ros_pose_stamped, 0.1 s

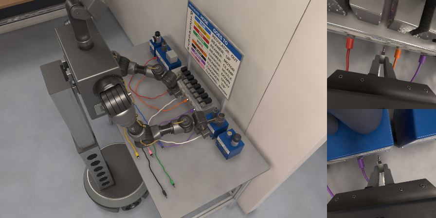R 524 -309 58, 27 1 -96, 0 -100 -1, 14. L 524 3 58, 31 -8 -95, 0 -100 9, 14. Base. Camera -50 -907 1437, 26 51 -82, 89 -45 0
right_pose: {position: {x: 0.5241, y: -0.3087, z: 0.0575}, orientation: {x: -0.991, y: -0.001, z: -0.137, w: 0.006}}
right_gripper: {position: 0.0135}
left_pose: {position: {x: 0.5237, y: 0.0026, z: 0.0579}, orientation: {x: 0.987, y: 0.008, z: 0.157, w: 0.044}}
left_gripper: {position: 0.0135}
base: {forward: 0.0000, left: 0.0000, turn_left: 0.000}

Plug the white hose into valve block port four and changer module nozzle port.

right_pose: {position: {x: 0.5300, y: -0.3083, z: 0.0571}, orientation: {x: -0.991, y: -0.001, z: -0.137, w: 0.007}}
right_gripper: {position: 0.0000}
left_pose: {position: {x: 0.5297, y: 0.0029, z: 0.0583}, orientation: {x: 0.987, y: 0.009, z: 0.156, w: 0.044}}
left_gripper: {position: 0.0000}
base: {forward: -0.0001, left: 0.0000, turn_left: 0.000}
